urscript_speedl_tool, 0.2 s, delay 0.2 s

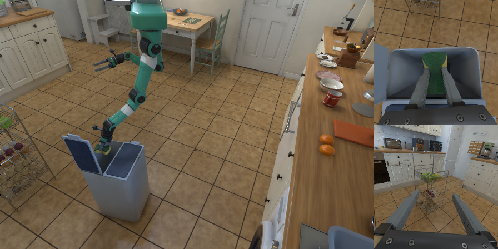R -639 741 1472, -90 21 -39, -40 -1 92, 80. L -532 1084 998, -42 90 7, 16 0 99, 28. Base. Camera 1720, 2 65 76, 100 -4 0

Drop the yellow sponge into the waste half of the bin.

speedl(in_tool([0.000, 0.000, 0.000, 0.00, 0.00, 0.00]), a=5) # right
rq_move(0) # right
speedl(in_tool([0.009, 0.004, -0.017, 0.00, 0.00, 0.00]), a=5) # left
rq_move(0) # left
set_base([0.000, 0.000, 0.00])
